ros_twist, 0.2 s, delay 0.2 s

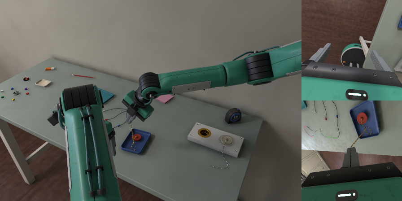R 788 -120 165, 47 4 -88, -88 9 -46, 0. L 667 187 287, 0 0 -100, 0 -100 0, 110. Camera 324 470 802, 42 -69 -59, -86 -50 -3

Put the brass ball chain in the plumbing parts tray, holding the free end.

right_twist: {linear: {x: 0.000, y: -0.018, z: -0.201}, angular: {x: 0.01, y: -0.07, z: 0.00}}
right_gripper: {position: 0.000}
left_twist: {linear: {x: 0.000, y: 0.000, z: 0.000}, angular: {x: 0.00, y: 0.00, z: 0.00}}
left_gripper: {position: 0.110}
